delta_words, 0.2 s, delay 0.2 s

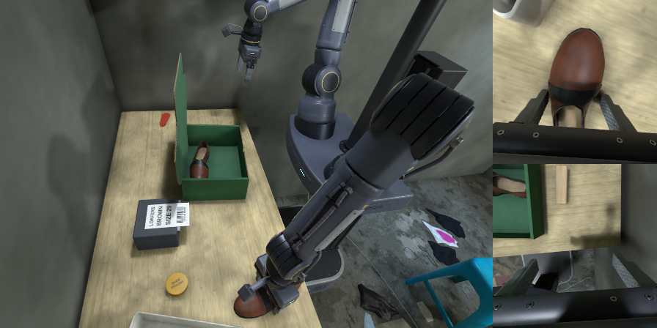R 36 431 899, -9 100 -2, -22 0 98, 110. L 134 670 210, 0 100 0, -46 0 89, 76. Base. Camera 1515, 8 71 70, 99 -11 0

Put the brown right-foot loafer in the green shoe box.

R right 0 tipaway 0 L near 1 tipaway 0 close 30 B500500500
